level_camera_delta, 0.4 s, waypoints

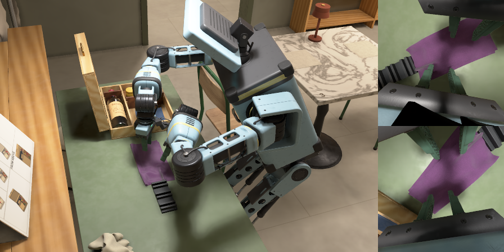R -134 1126 1285, 1 100 -1, -26 -1 -96, 36. L -55 1130 1227, -37 92 -8, 29 20 94, 37. Base. Camera 1192, 2 62 78, 100 -3 0

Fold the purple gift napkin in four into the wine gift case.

R487502476500470492500 L497506515510469503500 B500500500
